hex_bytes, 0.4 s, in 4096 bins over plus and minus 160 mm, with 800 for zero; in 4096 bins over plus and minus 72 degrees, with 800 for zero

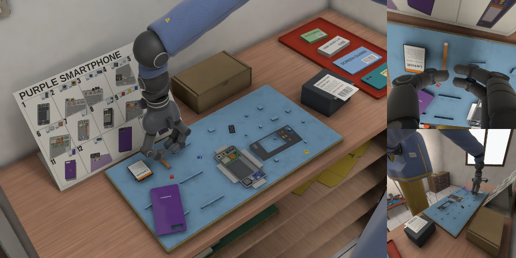R -151 983 961, 1 100 -1, 75 0 66, 7, tips 0 -16 157, 15 13 158, -15 13 158. Camera 1034, -5 68 73, 100 8 0

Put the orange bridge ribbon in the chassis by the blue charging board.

88872D83F80B80A848EDC8007C582480084A81C80085081C
